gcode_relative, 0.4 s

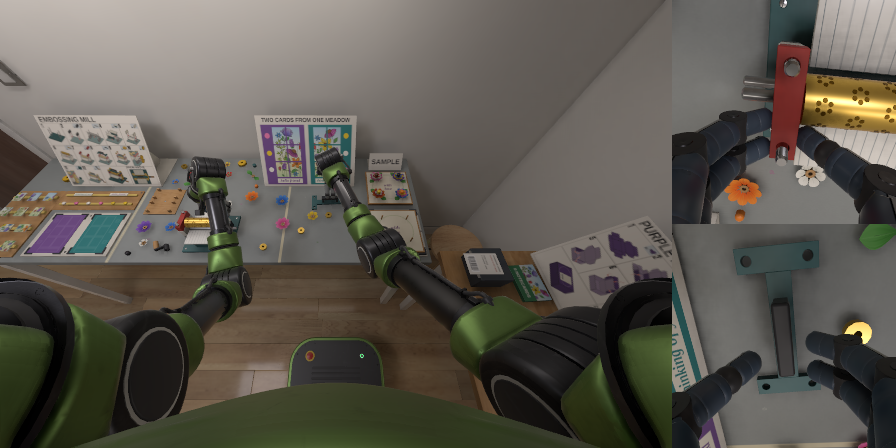R 729 26 77, 0 0 -100, -100 -5 0, 32, tips 0 -25 145, 12 24 147, -12 24 146. L 588 434 113, 2 -2 -100, -1 100 -2, 15, tips 0 16 145, 12 -16 147, -12 -16 147. Base. Head 0 57. Camera 105 1 800, 54 0 -84, 0 -100 0

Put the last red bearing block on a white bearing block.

T1 G91 G1 X0.6 Y-0.2 Z-27.3 A-0.1 B0.2 C-0.5 S31.6
T2 G91 G1 X0.0 Y0.0 Z0.0 A0.0 B0.0 C0.0 S28.3
T2 M100 (thumb) 0.0 7.3 -0.2
T2 M100 (index) 0.0 -6.8 -0.6
T2 M100 (middle) 0.0 -6.7 -0.6
